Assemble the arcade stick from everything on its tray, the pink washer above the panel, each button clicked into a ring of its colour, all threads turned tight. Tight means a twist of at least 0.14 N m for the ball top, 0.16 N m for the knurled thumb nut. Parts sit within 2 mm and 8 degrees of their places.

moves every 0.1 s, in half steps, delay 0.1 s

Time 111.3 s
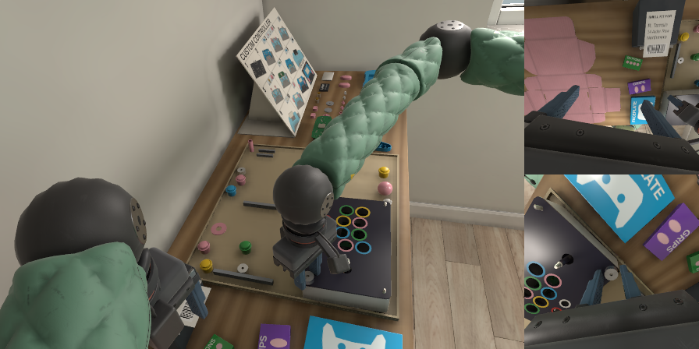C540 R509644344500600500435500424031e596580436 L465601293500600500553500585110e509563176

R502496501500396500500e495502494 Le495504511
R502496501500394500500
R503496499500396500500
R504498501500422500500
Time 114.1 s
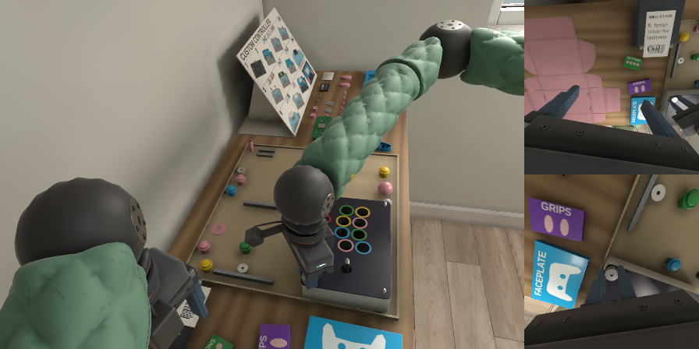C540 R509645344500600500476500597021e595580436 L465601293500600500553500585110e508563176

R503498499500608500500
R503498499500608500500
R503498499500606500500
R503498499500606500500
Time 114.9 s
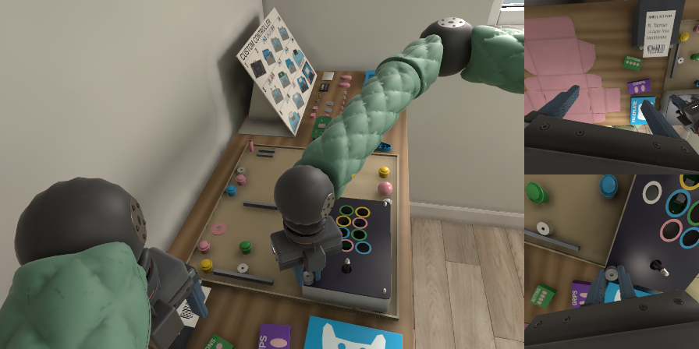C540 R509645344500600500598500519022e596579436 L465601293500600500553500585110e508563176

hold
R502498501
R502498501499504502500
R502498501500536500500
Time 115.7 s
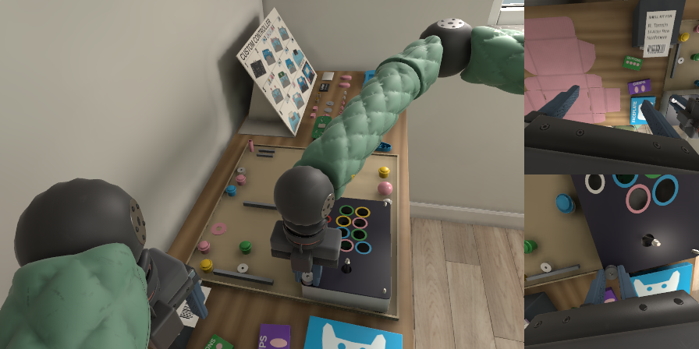C540 R509645343500600500595500469022e595579436 L465601293500600500553500585110e508563176

hold
R503496499500498500510
R503496499500482500500
R503496499500460500500
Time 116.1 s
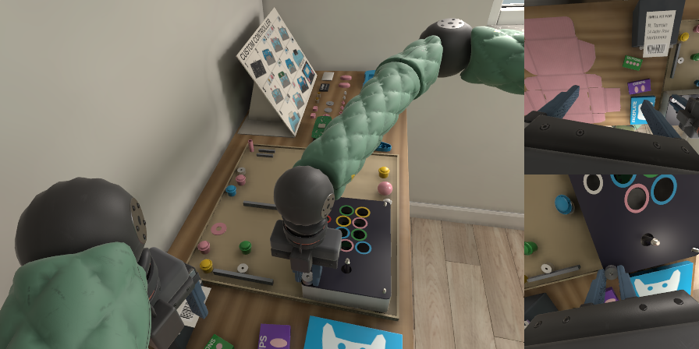C540 R509645343500600500596500471021e595579436 L465601293500600500553500585110e508563176

R503496502500430500500
R503498502500406500500
R502498501500394500500e493506493
R502498501500392500500
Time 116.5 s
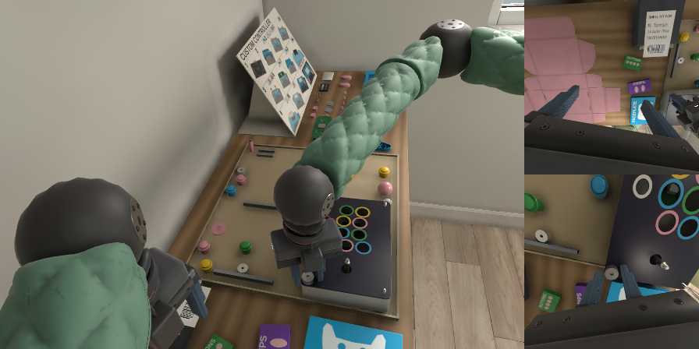C540 R509645343500600500596500528031e595580436 L465601293500600500553500585110e508563176

R502496501500392500500
R502496501500392500500
R504498501500392500500
R504498501500390500500e493502493
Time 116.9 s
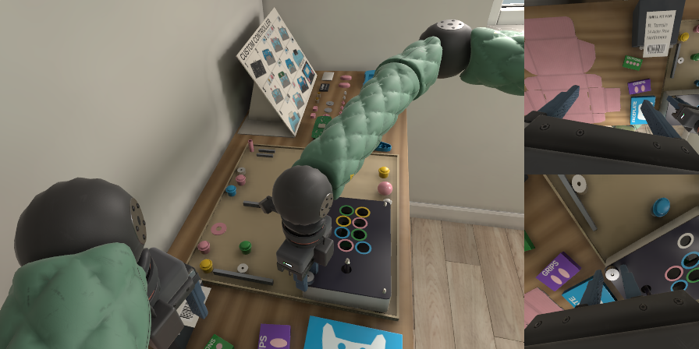C540 R509645344500600500546500589031e595580436 L465601293500600500553500585110e508564176

R502496501499412502500
R502496501499456502500
hold
hold
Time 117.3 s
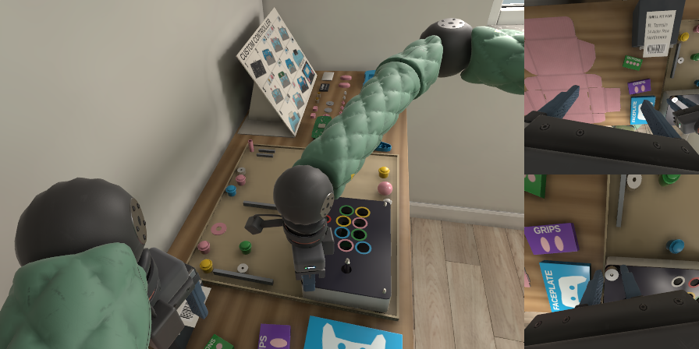C540 R509645344500600500496500600031e596579436 L465601293500600500553500585110e508564176

R503496499500522500469
R503496499500546500500
R503498499500574500500
R503498499500596500500
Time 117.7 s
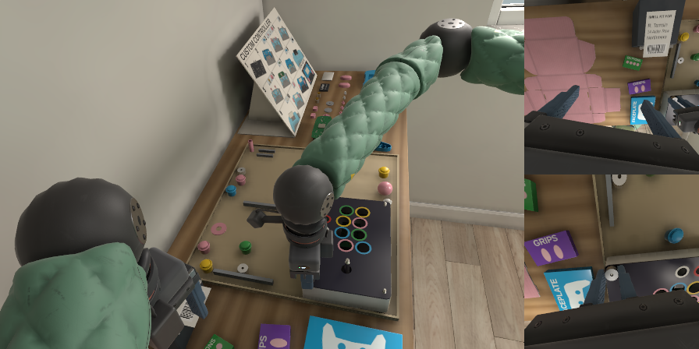C540 R509645344500600500520500598022e596579436 L465601293500600500553500585110e508564176

R503498499500606500500
R503498499500608500500
R503498499500608500500
R503496499500606500500e493500493
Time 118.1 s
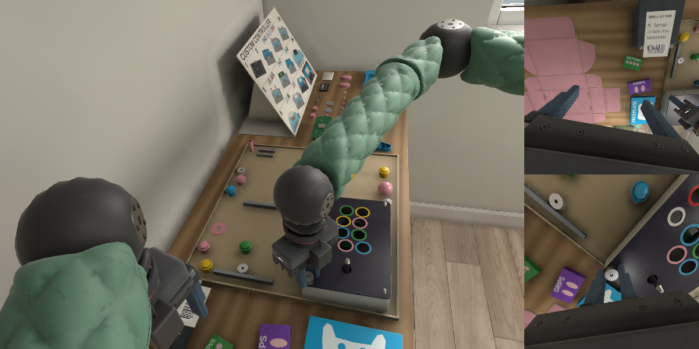C540 R509645344500600500584500554023e596580436 L465601293500600500553500585110e508564176

R503496499500588500500
R502496501500546500500
hold
hold
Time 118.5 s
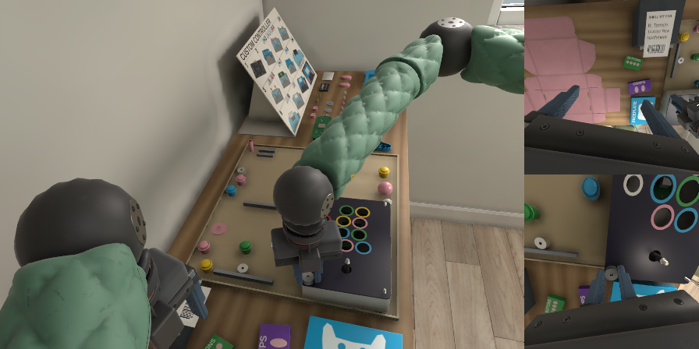C540 R509645344500600500600500508022e595579436 L465601293500600500552500585110e508564176

R502496501499502502510
R502496501499502502509
hold
R503498499
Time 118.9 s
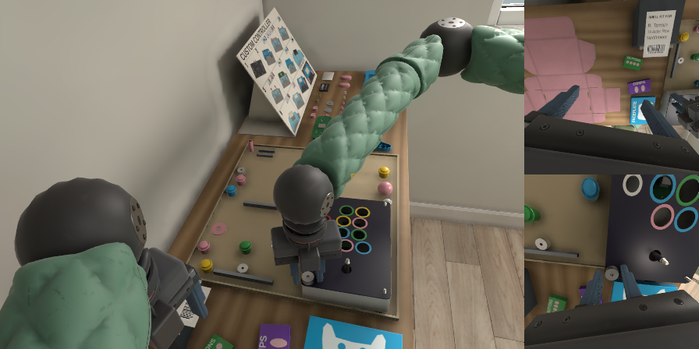C540 R509645344500600499600500507031e596579436 L465601293500600500553500585110e508564176

R503496499
R503488499
R503476499502498501504
R502460501502494501500
R498448503500488500500
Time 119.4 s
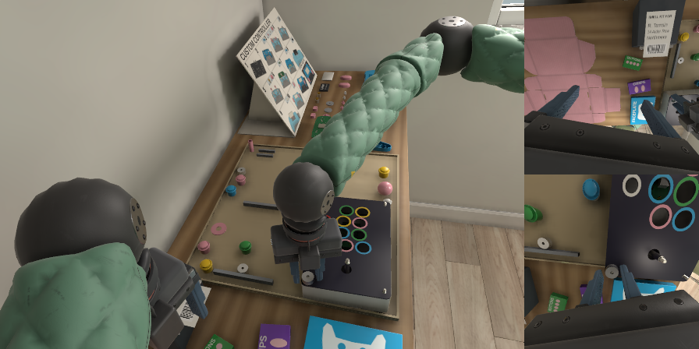C540 R509642344500600500600500507031e596578436 L465601293500600500553500585110e508564176

R483458510500458500500
R471482514500426500500
R466498518500410500500
R463502519500404500500
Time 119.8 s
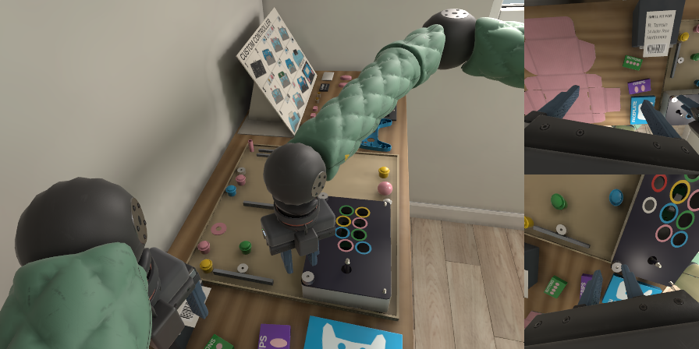C540 R505635345500600500593500538035e595575435 L465601293500600500553500585110e508564176

R463504519500402500500
R463508519500402500500
R465510520502406501500
R465510520501404503500
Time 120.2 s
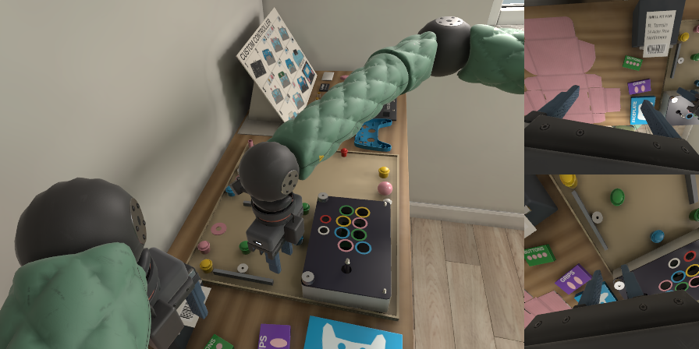C540 R497637349501600500543500590035e592577432 L465601293500600500553500585110e508564176

R465510520499404502500
R465512520500406500500
R463512519500404500500e476514474
R464510517499406502500e478510475 Le494504508
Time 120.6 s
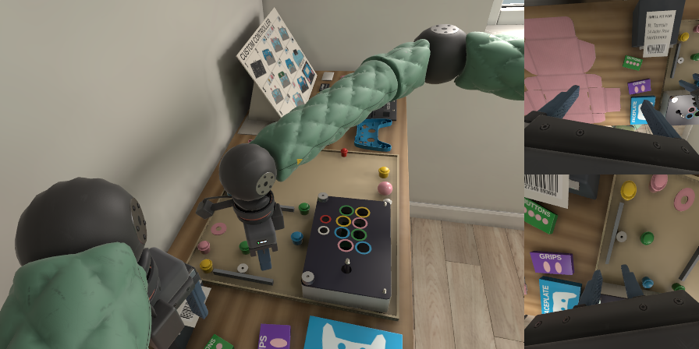C540 R488640354500600500472500596035e590580430 L465601293500600500553500585110e508563176

R466508518501406503500
R468512519502410501500
R471508514500426500500
R480512511500446500500
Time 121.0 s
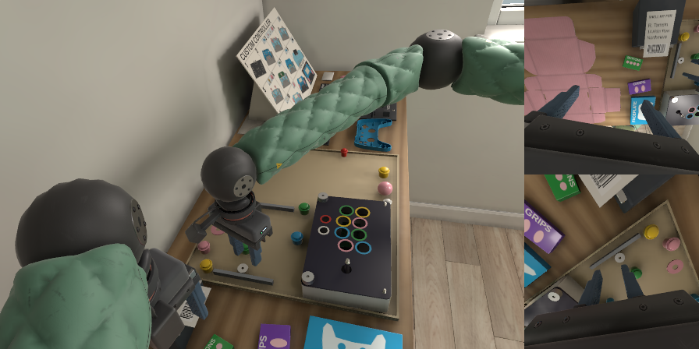C540 R480643358500600500416500555035e587581426 L465601293500600500553500585110e508563176

R490512508499466502500
R498512503499482502500
R500508500
R500502500500498500500
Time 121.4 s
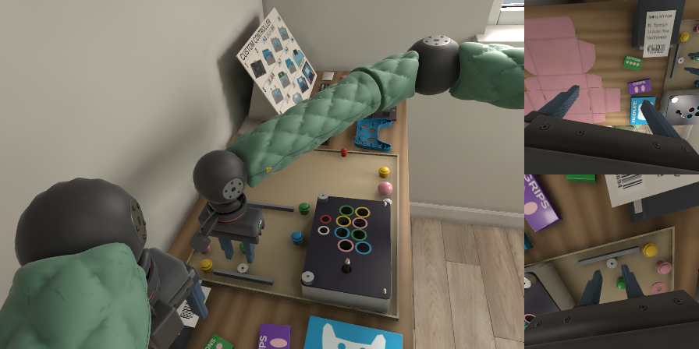C540 R476646359500600500404500529035e586583425 L465601293500600500553500585110e508563176

hold
hold
hold
R504508501
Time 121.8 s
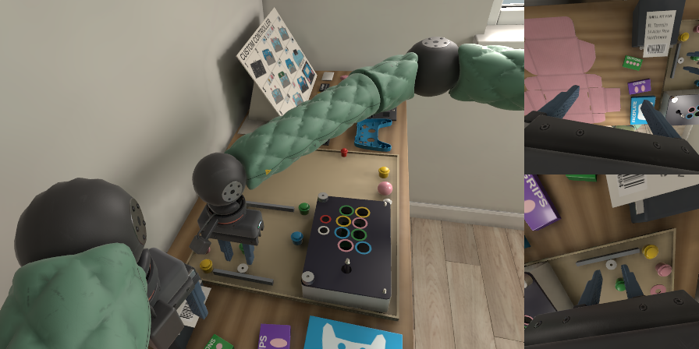C540 R476647359500600500404500528035e585583424 L465601293500600500553500585110e508563176

R504520501
R502524501
R502522501
R503524499
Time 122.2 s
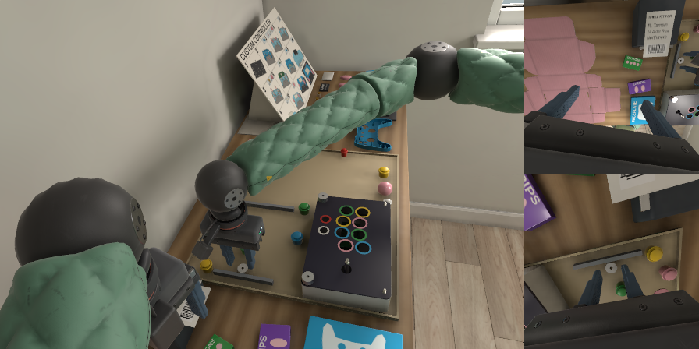C540 R476652359500600500404500528035e585586424 L465601293500600500553500585110e508563176

R504522501
R504514501
R502506501
R503502499
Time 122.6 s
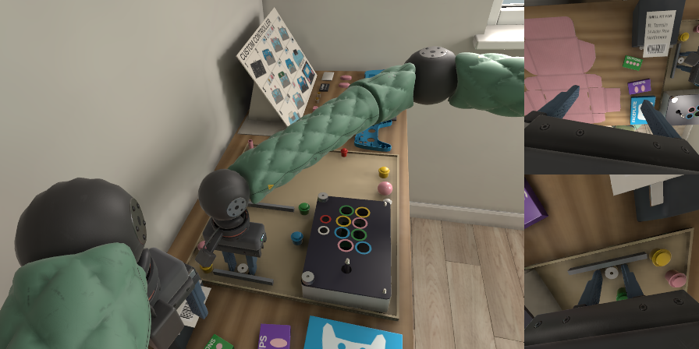C540 R476656359500600500404500528035e585588424 L465601293500600500553500585110e508563176

hold
hold
R502496501502500501465
hold
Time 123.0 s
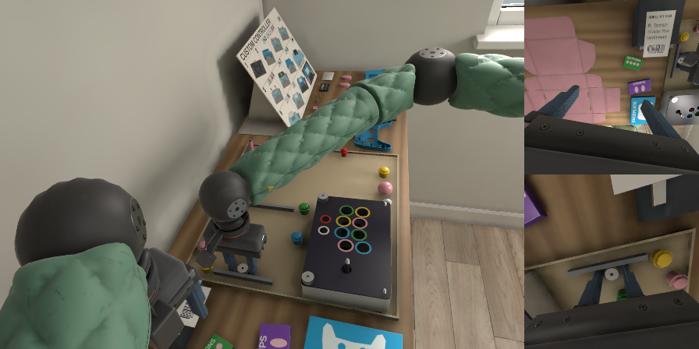C540 R476657359500600500404500528035e585589424 L465601293500600500553500585110e508563176

hold
hold
hold
hold
R503486499
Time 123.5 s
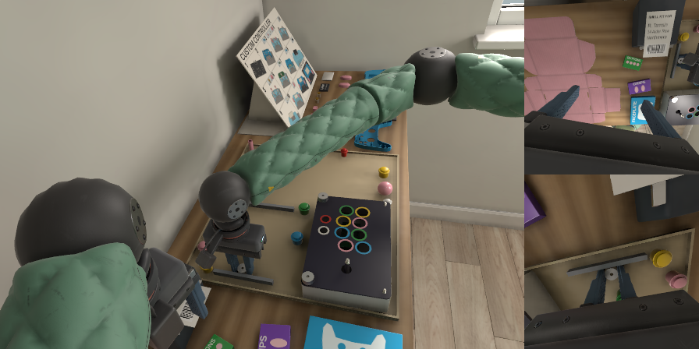C540 R476657359500600501404500528022e585588424 L465601293500600500553500585110e508563176

R503472499
R504454501500498500500
R511444498498490499500
R537444489500462500500
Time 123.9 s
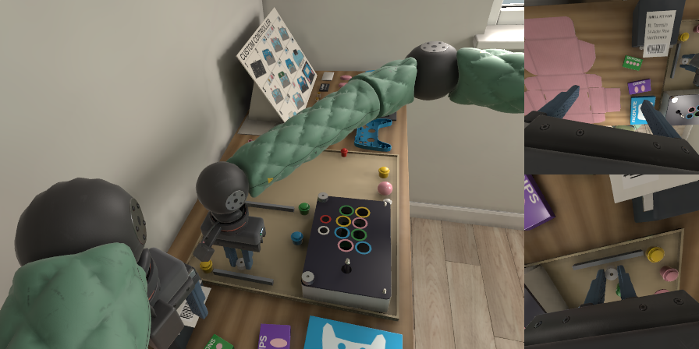C540 R477650359500600500404500526022e585586424 L465601293500600500553500585110e508563176

R562450480500432500500
R576458474500418500500
R580464472498412499500
R582464471498408499500
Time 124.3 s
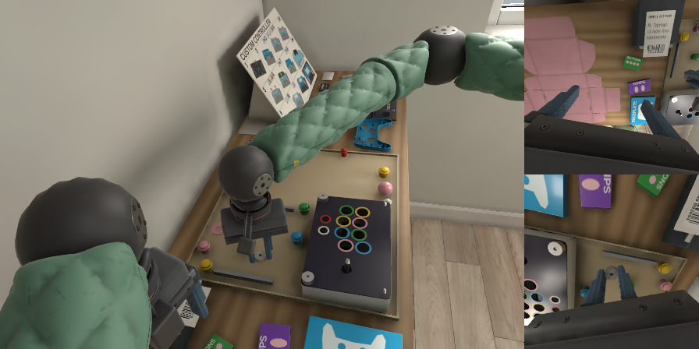C540 R490640354499600500403499476022e590580430 L465601293500600500553500585110e508563176

R582466471499410497500
R582468471501410498500
R582474471500408500500
R584478473500406500500
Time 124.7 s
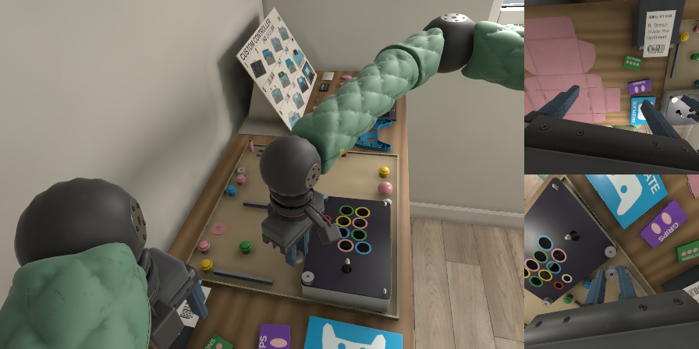C540 R507634348499600500441500419022e596577437 L465601293500600500553500585110e508563176

R584480473501408498500e514494512
R583484470499408497500
R583492470499406497500
R582506471500408500500
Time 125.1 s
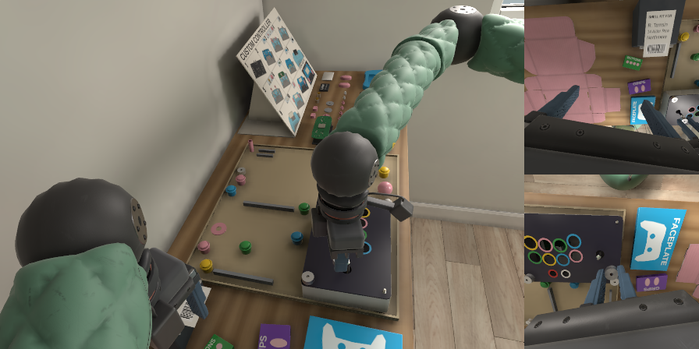C540 R525630342500600500508500400022e602575441 L465601293500600500553500585110e508564176

R580518472500412500500
R566526477501428498500
R547528484499448497500e502522504
R526528491498472499500e500516500
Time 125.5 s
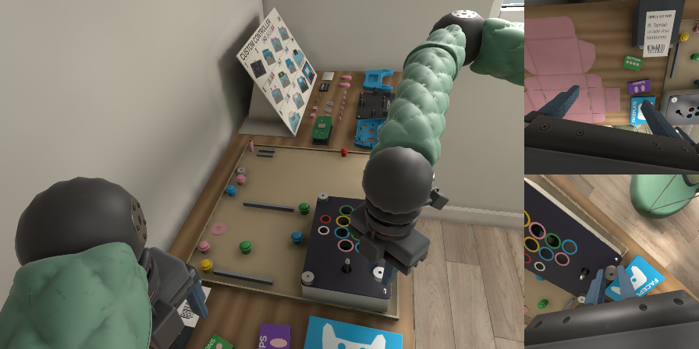C540 R540635336500600501563501423022e605579444 L465601293500600500553500585110e508564176

R511524498500490500500e498518499 Le494502513
R504518501500498500500
R502504501
R504504501
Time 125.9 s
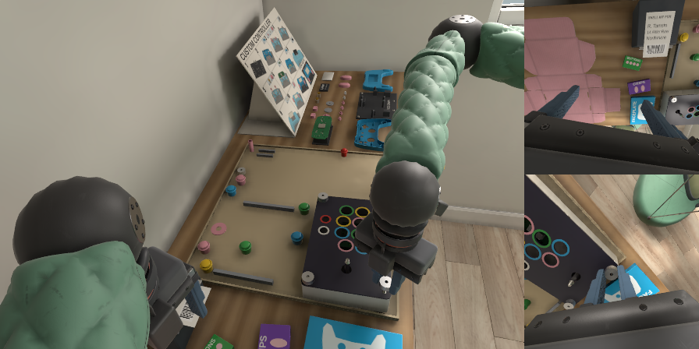C540 R542640335500600500570500429022e605581444 L465601293500600500553500585110e508563176

R503500499
hold
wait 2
R500500500
R500502500
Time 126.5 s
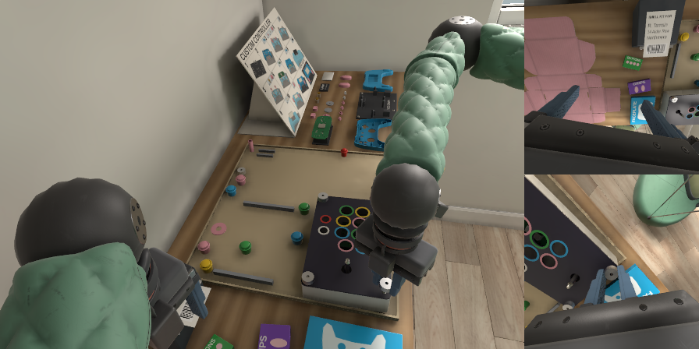C540 R542641335500600500570500429022e605582444 L465601293500600500553500585110e508563176

R500504500
R501502498
R503504499
R504506501
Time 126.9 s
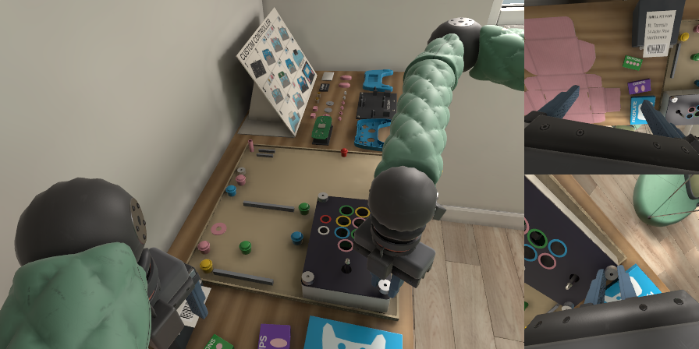C540 R542642335500600500570500428022e605583444 L465601293500600500553500585110e508563176

R503506499
R502504501
R502502501
R503502499
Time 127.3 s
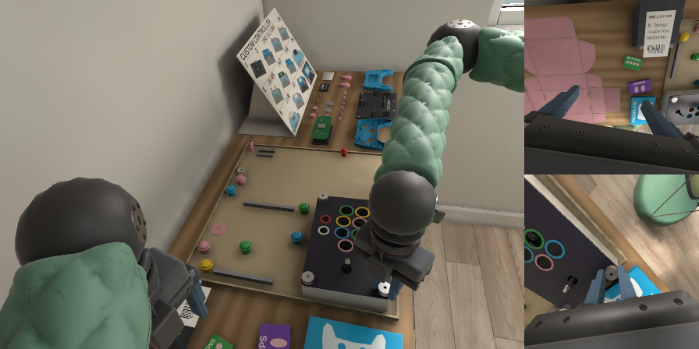C540 R542644335500600500570500428022e605584444 L465601293500600500553500585110e508563176

R502500501
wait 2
R502500501500522500500
R503500499500546500500
R503500499502574501500
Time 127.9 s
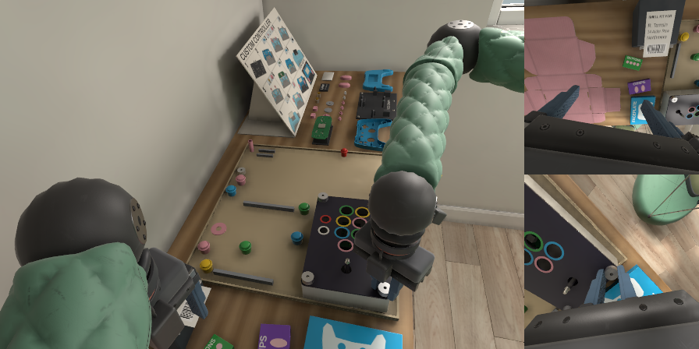C540 R542644335500600500565500424022e605584444 L465601293500600500553500585110e508563176

R503500499500596500500
R503500499499608502500e500510500
R503500499499608502500
R503500499500612500500
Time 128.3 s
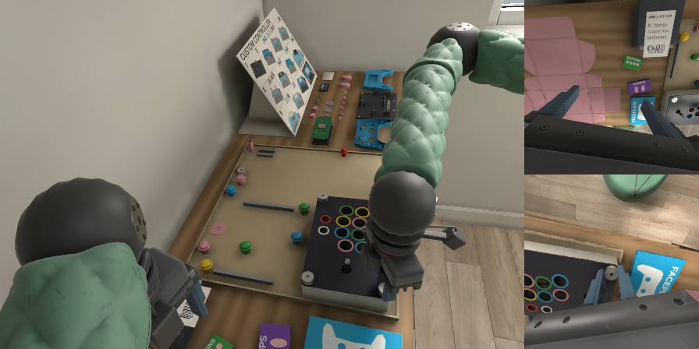C540 R542644335500600500505500400022e605585444 L465601293500600500553500585110e508563176

R503500499500610500500
R503500499499608502500e498508499
R503500499499610502500
R503500499500610500500
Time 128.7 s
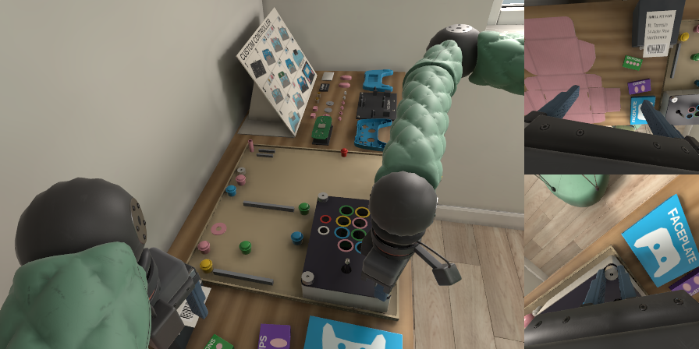C540 R542644335500600500429500429022e605586444 L465601293500600500553500585110e508563176

R503500499500610500500
R503500499499610502500
R503500499499608502500
R503500499499610502500e500510500
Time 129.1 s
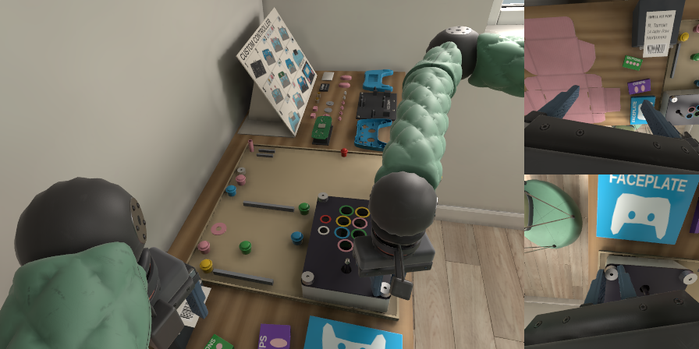C540 R542644335500600500400500505022e605587444 L465601293500600500553500585110e508564176

R503500499499610502500
R503500499500608500500
R501500498500610500500
R501500498499610502500
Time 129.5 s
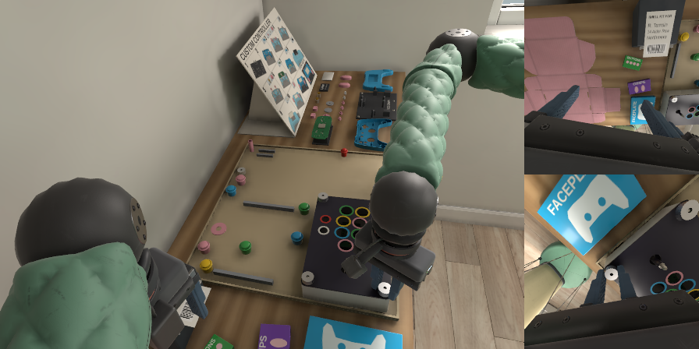C540 R542644335500600500436500577022e605589444 L465601293500600500553500585110e508563176

R501500498499608502500e496510495
R501500498500608500500
R501500498500608500500
R501500498499610502500
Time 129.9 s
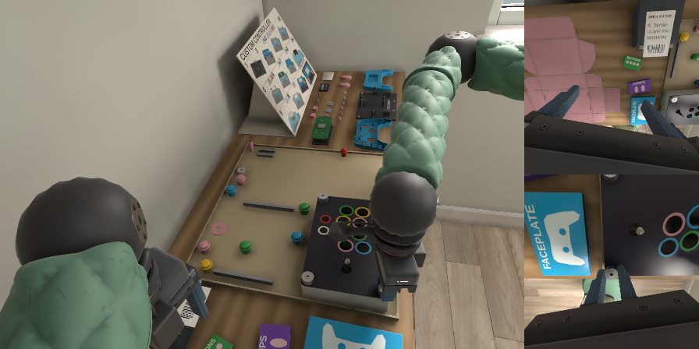C540 R542644335500600500514500599022e605590444 L465601293500600500553500585110e508564176

R501500498499608502500
R501500498500610500500
R501500498500608500500
R501500498499608502500e498510496
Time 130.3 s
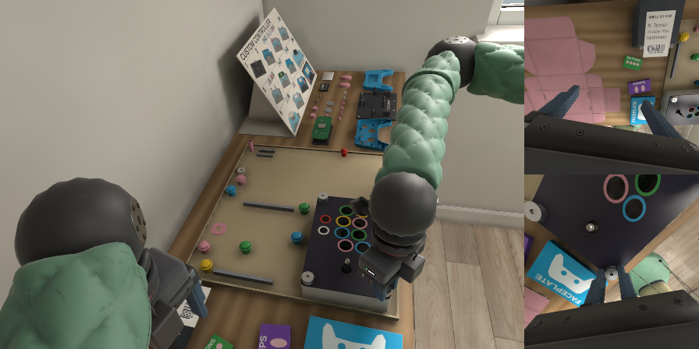C540 R542644335500600500583500556022e605593444 L465601293500600500553500585110e508564176

R501500498499598502500
R503500499499564502500
R503500499500522500500
R503500499500504500500
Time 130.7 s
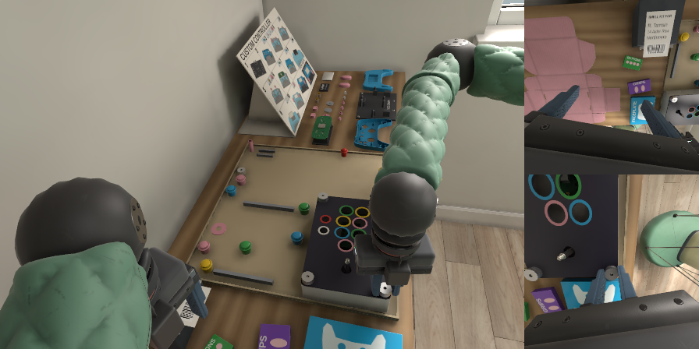C540 R542644335500600500600500492022e605594444 L465601293500600500553500585110e508563176

hold
hold
R503500499500478500510
R503500499500452500509
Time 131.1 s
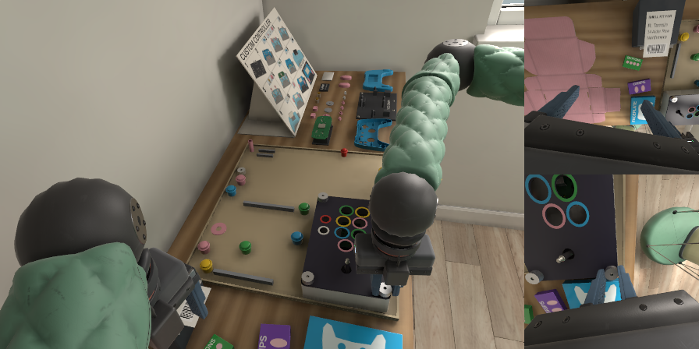C540 R542644335500600500599500490022e605594444 L465601293500600500553500585110e508563176

R503500499500424500500
R502498501500402500500
R502496501500394500500
R503496499500392500500
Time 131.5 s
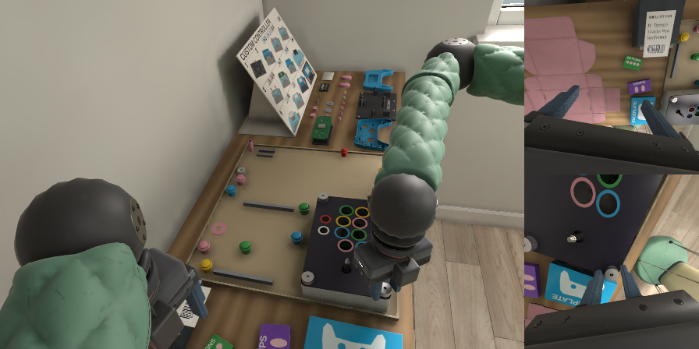C540 R542644335500600501590500543031e605593444 L465601293500600500553500585110e508563176

R503496499499392502500
R502496501500390500500e501492503
R503496502500392500500
R503496499500392500500
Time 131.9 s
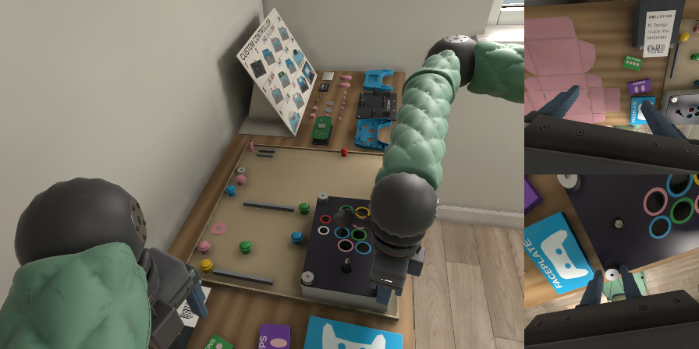C540 R542644335500600500530500595031e605591444 L465601293500600500553500585110e508563176

R503498499500392500500
R502498501500390500500
R503498502500390500500
R504496501500392500500
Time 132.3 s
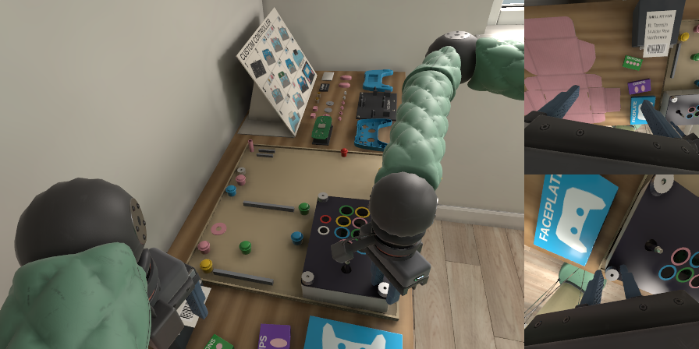C540 R542644335500600500450500587031e605590444 L465601293500600500553500585110e508563176

R503496499500392500500e497494498
R503498499500392500500
R503498499500390500500
R502498501500392500500
